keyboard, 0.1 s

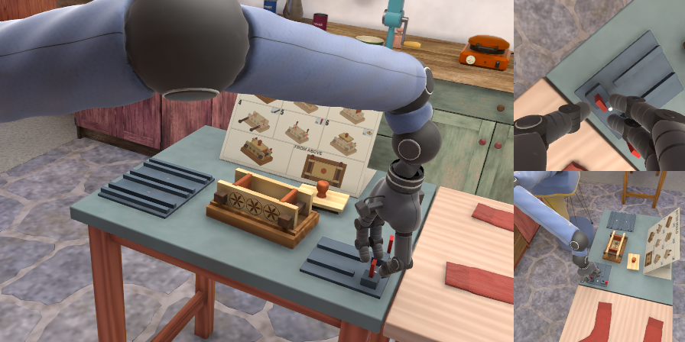R 270 589 816, -3 99 13, -36 -13 92, 22, tips 0 -23 177, 15 21 178, -15 22 178. Base. Camera 652, 3 45 89, 100 -7 0

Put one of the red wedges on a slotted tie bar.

> x1 thumb 0 3 0 index 0 -3 0 middle 0 -2 0
